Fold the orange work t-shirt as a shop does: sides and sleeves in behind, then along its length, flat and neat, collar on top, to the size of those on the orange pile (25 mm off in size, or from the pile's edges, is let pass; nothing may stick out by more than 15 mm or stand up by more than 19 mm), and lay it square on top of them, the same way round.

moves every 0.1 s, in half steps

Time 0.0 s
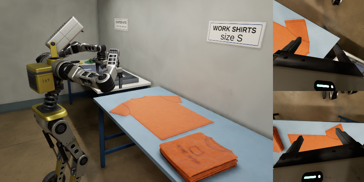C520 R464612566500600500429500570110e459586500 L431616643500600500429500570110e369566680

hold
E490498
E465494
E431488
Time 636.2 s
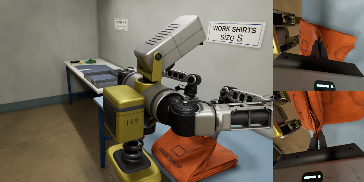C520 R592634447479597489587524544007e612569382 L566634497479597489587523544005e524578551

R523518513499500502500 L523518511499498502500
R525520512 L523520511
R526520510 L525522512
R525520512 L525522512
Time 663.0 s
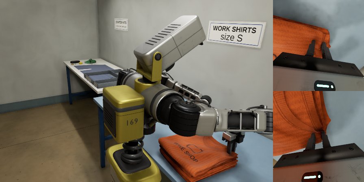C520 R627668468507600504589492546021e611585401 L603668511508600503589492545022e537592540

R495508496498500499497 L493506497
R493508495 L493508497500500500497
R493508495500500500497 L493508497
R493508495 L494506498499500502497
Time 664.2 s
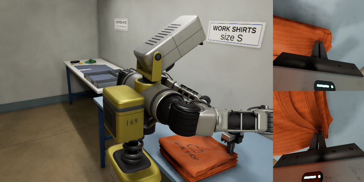C520 R626669467507600504588491546005e611585400 L601669510508600503589491546003e536592541

R501506498499500502497
L497506501500500500497
hold
hold
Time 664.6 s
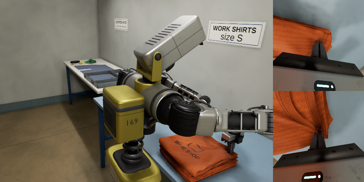C520 R626669467507600504588492546003e611585400 L601669510508600503589491545002e536592541

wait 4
R500502500 L498502499500500504500
R500496500497500501500 L500496500
R500492500497502503500 L500490500498500506500
R499486502498502506500 L499486502498498506500
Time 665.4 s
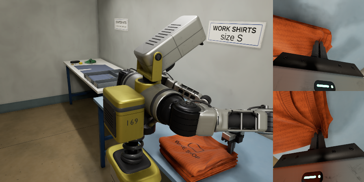C520 R626668467506600502589494546003e611585400 L601668510506600503589494545002e537592540

R501482503499500504500 L501484503498498506500
R502482501499500504500 L503482499498500506500
R502482501498500506500 L503482499498500506500
R502484501 L500484500
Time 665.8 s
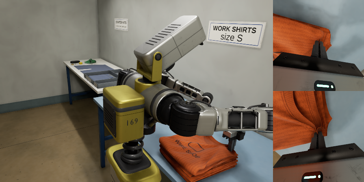C520 R626664467502600501589498545003e611583401 L602664510501600501589498546002e538590540

R499486502497500503500 L499486502499500504500
R500488500 L502488501499500504500
R502494501499500502500
hold
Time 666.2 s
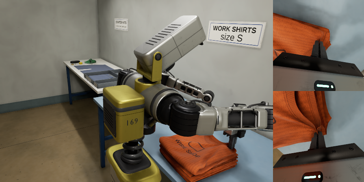C520 R626661468500600500589500545003e611582401 L602661510499600500589500546002e538589540

hold
hold
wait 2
R499500502499500504500 L501500503497500503500
R499500502498500506500 L502500505495500507500
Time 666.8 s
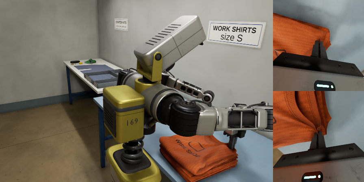C520 R626661468499600499589501545003e611583402 L602661511499600500589501546002e539589539

R499502502496500505500 L504500506495500507500
R499502502495500507500 L504502506496500505500
R501502503497500507500 L504502506498500506500
R501502503497500507500 L504502506497500507500
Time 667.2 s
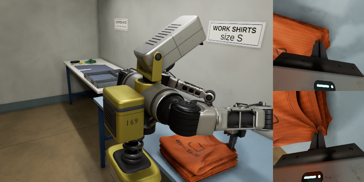C520 R626662468494600497589507545003e611584404 L603662512494600497588507546002e540590538

R502502501498500506500 L505500504495502507500
R501502503498500506500 L503502503496500505500
R499502502497500507500 L503502503498500506500
R502504501495500507500 L503504503498500506500
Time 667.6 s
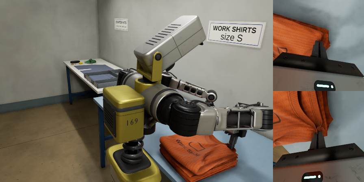C520 R626662469489599495588512545002e610585407 L603662513489599494588512545002e542591536

R502506501496500505500 L501506503496500505500
R502508501498500506500 L501508503496500505500
R502508501498500506500 L502508501498500506500
R502510501498500506500 L502510501497500507500
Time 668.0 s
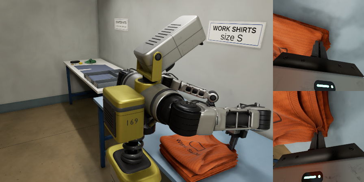C520 R627664469485599492588517545002e609587409 L604663513485599492588517545002e544592533

R502512501496500505500 L501514503497500507500
R501512503496500505500 L502514501498500506500
L502508501
R500502500 L500502500
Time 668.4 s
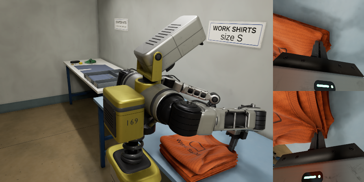C520 R627666469482598490587521545002e607589413 L604666513481598490587521545002e546594530

hold
hold
hold
R502502501501500498525 L502502501501500498525
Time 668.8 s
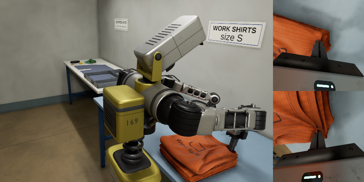C520 R627666469482598490587520545002e607589413 L604666513482598490587521545005e545594530

R504502501503500497500 L504502501501500496500
R506502502503500497500 L504502501504500495500
R506500502502500494500 L504502501504502495500
R503502503502498494500 L505502504502502494500
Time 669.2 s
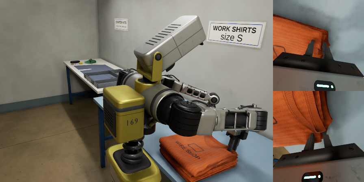C520 R628666469485599492588517545027e608589412 L605666514485599492588517545027e545594531

R506502502505500493500 L505502504503500493500
R507504503506500491500 L505502504506498491500
R507502503506500490500 L507502503506500490500
R507502505506500490500 L507502503504500489500e494490510
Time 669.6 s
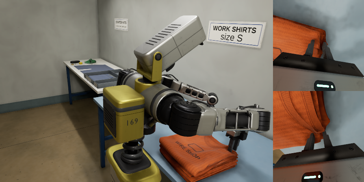C520 R629667470492600496588509546027e609588409 L606667515492600496589509545027e543593533

R509502504505500487500 L507502503504500489500
R509504504505500487500 L509504506507500488500
R507504503506500490500 L509504504507500488500
R509502506506500491500 L509502504504500489500
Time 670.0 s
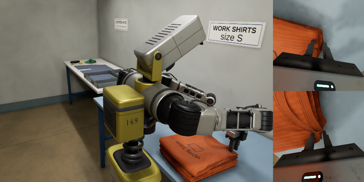C520 R631667471501600501589499546028e609587407 L608667515501600501589499546028e542592535

R510502506506500491500 L510500506504500491500
R510502506503500493500 L510502508504500495500
R513500505502500494500 L512502507504500495500
R514500508501500496500 L513502505
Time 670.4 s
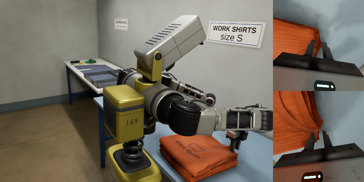C520 R634668472506600503589494546028e610587407 L611668517506600503589493546028e541592536

R514502508501500496500 L514500508501500496500
R514502508504500495500 L514500508502500494500
R516500508504500495500 L514500508502500494500
R516500508501500496500 L513502505501500496500
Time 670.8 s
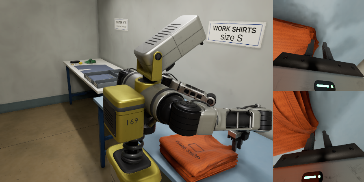C520 R637668474509599505588490546027e609587408 L614668519509599504589490545028e542592535

R513502510501500496500 L513502505501500496500
R512502507502500494500 L512502507502500494500
R513500505502500494500 L512500507504500495500
R512498507504500495500 L510500506504500495500
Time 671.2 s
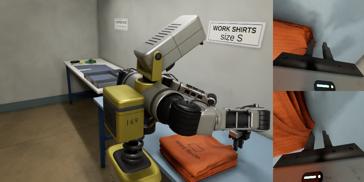C520 R640668476512599506588486546027e609588409 L617668520512599507588486545027e543593534

R510500506503500497500 L509498504
R509498506501500498500 L509496506501500498500
R507492505501500498500 L509492506501500498500
R507486505 L507486505501500498500
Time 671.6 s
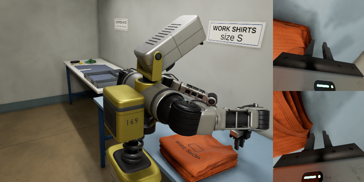C520 R642667477514599508588484545027e608588410 L618667521514599507588484545027e543592533

R506482502501500498500 L505482504501500498500
R504480501 L504482501
R502480501 L502480501
R496478499499500502500 L496478500499500502500
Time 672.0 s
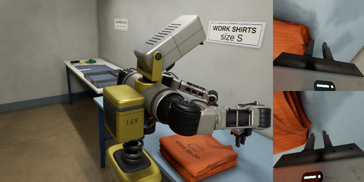C520 R642662477514599508588484545027e609585409 L619662521515599508588483545027e543590534

R491476496498500506500 L489476500499500504500
R486474492498500506500 L484474498498500506500
R482472491496500505500 L481472499496500505500
R478470489496500505500 L475470499496500505500e488474519
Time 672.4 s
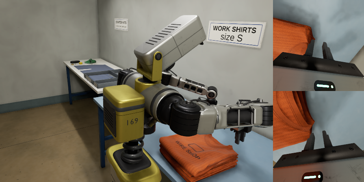C520 R639657475511599506588488546027e610582407 L615656521511599505588487545027e541588537

R477470489499500504500 L474470496498500506500e487478516
R487480490499500502500 L484480498e492488510
hold
hold
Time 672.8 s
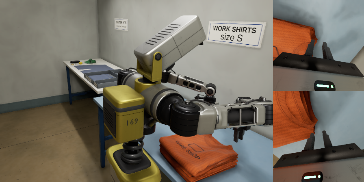C520 R637653474509599505588489546027e611579405 L612653521509599505589489545027e540584539

hold
R466502482499500504527 L467502481499500502527
R435506464e510482459 L435506462499500504500
R427508456499500504500 L426508458496500505500
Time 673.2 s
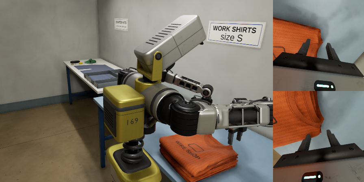C520 R628654469508600504588491546054e612578400 L603654516508600504589491545054e536584542

R430508460498500506500 L430510460496500505500
R435512462495502507500 L435512462498500506500
R441510464496502505500 L441512464498500506500
R446512468498500506500 L448512469498500506500
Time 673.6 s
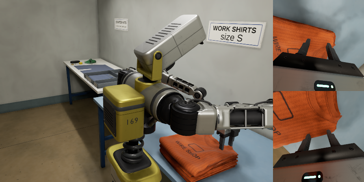C520 R614656461504600502589495545054e613576393 L590656508504600502589495545054e530585547

R455512474498500506500 L453512473496500505500
R461514478498500506500 L461514478496500505500
R468512483496500505500 L468514483498500506500
R475514486 L475514486498500506500
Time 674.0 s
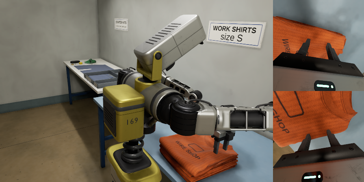C520 R606659456501600500589499545054e613577390 L582659503501600500589499546054e528587548

R481516488499500504500 L483514489
R485516490 L487516490e500504500
R488516493 L488516493e500502500
R489518496 L490516494e500502500
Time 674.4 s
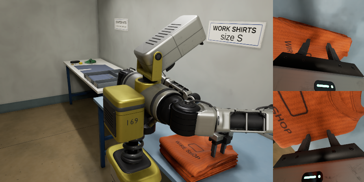C520 R603663455499600500589501545054e613579389 L579662501500600500589500546054e527588548

R491518496 L491518494e501508498
R495520496e500502506 L495520496
R497520497e500502506 L497520497
Re499508502 L498512499
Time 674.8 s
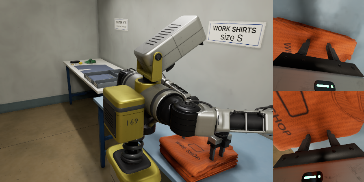C520 R602667454499600500589501546055e613580390 L577667501500600500589500546054e527590548

R498504499
hold
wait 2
R500502500 L500502500
R500504500 L500504500
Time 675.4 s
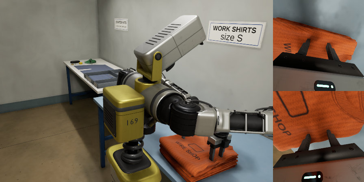C520 R601667454500600500589500545054e613581389 L577667501500600500589500546054e527590548

R500508500 L500504500
R500508500 L500504500
R500506500 L500504500
R500504500 L500506500
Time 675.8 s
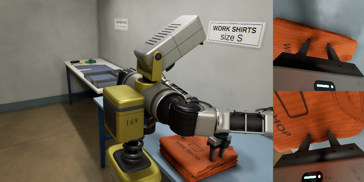C520 R601668454500600500589500545054e613582390 L577667500500600500589500546054e527590548

R500504500
R500504500 L500504500
R500506500 L500504500
L500506500
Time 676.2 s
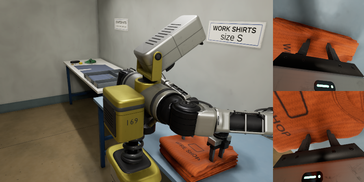C520 R601668454500600500589500545054e613582390 L577668500500600500589500546054e527591548

hold
hold
R498492499 L500490500
R496478499 L498478499
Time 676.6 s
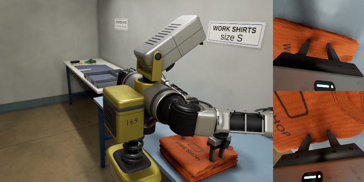C520 R601668454500600500589500546054e613582390 L577668500500600500589500546054e527590548

R494474498 L496472499
R492476499 L493474497
R489482500 L491482496
R487488499 L489488496
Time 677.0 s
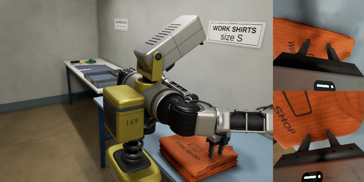C520 R600663454499600500589500545054e613579389 L576662500500600500589500546054e526588549

R475492497 L480492490
R461496495 L470496484
R446498494 L459498479
R436498492 L451500477
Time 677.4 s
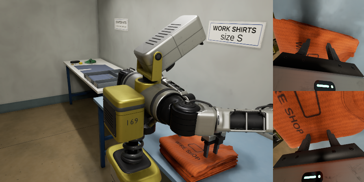C520 R592661453500600500589500545054e613579389 L569661497500600500589500546054e524588550

R430498492 L447500477
R433500491 L447498477
R443500493500498500500 L455498478e495498502
R455500495 L464500482
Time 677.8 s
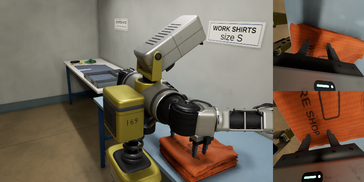C520 R577661451500600500589500546054e613580393 L558661492500600500589500546054e522589551

R469502496e497502518 L477504489
R482506497e497502514 L485508494
R490514498500500500500e498504510 L491514496
R492522499e496516509 L491520494
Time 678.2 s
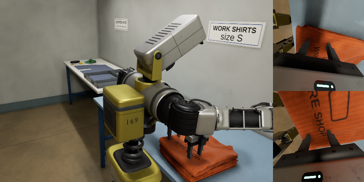C520 R572663450500600500589500546054e612581396 L555662490500600500589500546054e521590552

R494526500e498520506 L495526496
R496526500e499518504 L498526499
R498516499e499510502 L498518499
R500504500
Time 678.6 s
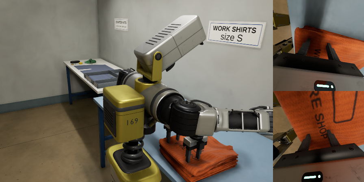C520 R571667450500600500589500546055e612584397 L554667489500600500589500546054e521592551

hold
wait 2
R500502500
R500504500 L500504500
R500506500 L500506500
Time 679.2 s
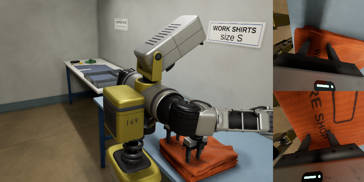C520 R571668450500600500589500546055e612585397 L554668489500600500589500546054e521593551

L500508500
R500504500 L500508500
R500506500
hold
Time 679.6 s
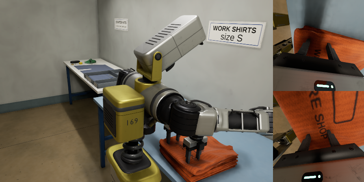C520 R571668450500600500589500546055e612585398 L554668489500600500589500546054e521593551

L499506502
R500504500
R500506500
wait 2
R501490498 L500490500
R501474498 L501476498
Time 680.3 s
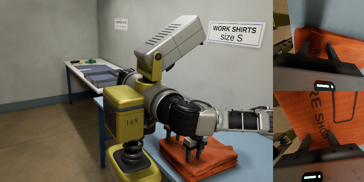C520 R572667450500600500589500546054e612585397 L554667489500600500589500546054e521593551

R501470496 L501472496
R502474494 L502474494
R506484491 L504484491
R509492488 L506492485
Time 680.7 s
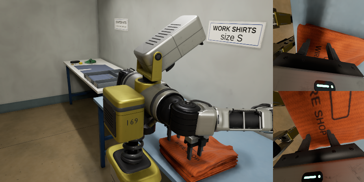C520 R572662449500600500589500546054e612581395 L554662488500600500589500546054e522591551

R512496479 L511496477
R517498472 L514498471500498500500
R521500469 L513498466
R520500471 L513500466
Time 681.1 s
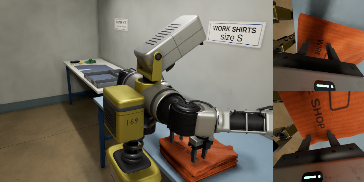C520 R576662443500600500589500546054e613580388 L557662481500600500589500546054e528592547

R515500478 L510500474
R510500485 L507502483
R506508491 L504510489
R502518494 L505518493
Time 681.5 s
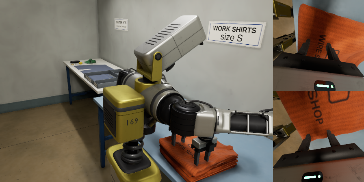C520 R578663440500600500589500546054e613580383 L558663477500600500589500546054e532593544

R502526494 L503526497
R503528497 L501528498
R501520498e499506508 L498518499
L500506500
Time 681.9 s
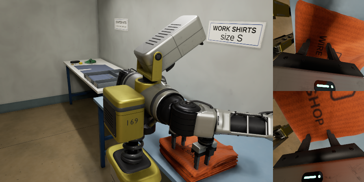C520 R578668439500600500589500546055e613582383 L559668477500600500589500546054e533596543

hold
R500500500
hold
R500502500 L500502500
R500504500 L500504500
R500506500 L500508500
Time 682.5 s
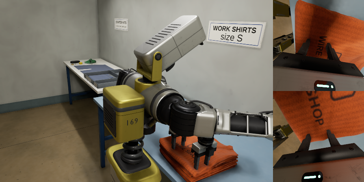C520 R578668439500600500589500546055e613582384 L559668477500600500589500546054e532597542

R500508500 L500508500
L500508500
R500504500 L500508500
R500506500
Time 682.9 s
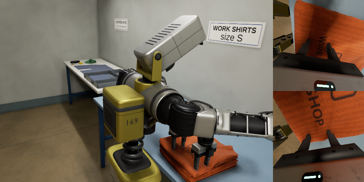C520 R578668439500600500589500546055e613583384 L559669477500600500589500546054e532597542

hold
hold
R500506500
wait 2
R501494498 L500494500
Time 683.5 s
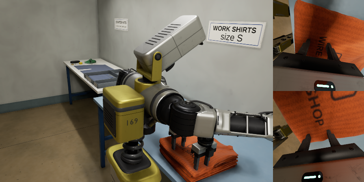C520 R578668439500600500589500546055e613583384 L559669477500600500589500546054e532597542

R501482498 L500482500
R501474496500502500500 L500478500
R501470496 L501476498500502500500
R502470494 L501480498
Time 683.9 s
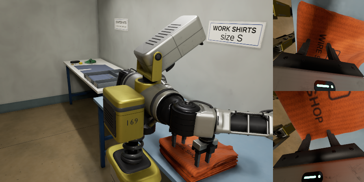C520 R579663439500600500589500545054e613580382 L559664477500600500589500546054e533595543

R506470490 L501486496
R512468481 L503492493
R516466470 L507496488
R520466460 L510498480
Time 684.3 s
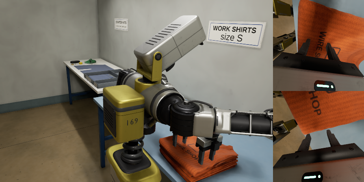C520 R581655433500600500589500545054e612575375 L560662475500600500589500546054e534594542

R522468455 L513498473
R522468455e481472439 L514498469
R521470457e478476440 L514500469
R519472462 L514500471
